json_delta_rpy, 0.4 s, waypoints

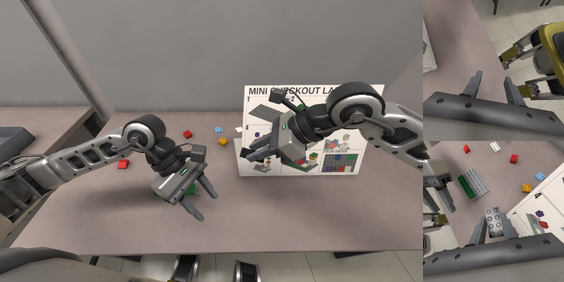R 381 -50 161, 10 58 -81, 98 -18 0, 31. L 242 52 111, -25 -59 -76, -92 39 0, 48. Base. Camera 119 15 456, 68 13 -72, 19 -98 0

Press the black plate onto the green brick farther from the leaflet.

{"right": {"position": {"x": -53.5, "y": 45.4, "z": 12.8}, "rotation": {"roll": -0.1, "pitch": 0.0, "yaw": 5.1}, "grip": 0.19}, "left": {"position": {"x": 107.6, "y": 23.5, "z": 18.6}, "rotation": {"roll": 0.1, "pitch": 0.2, "yaw": 11.8}}, "base": {"forward": 0.1, "left": 0.0, "turn_left": 0.0}}
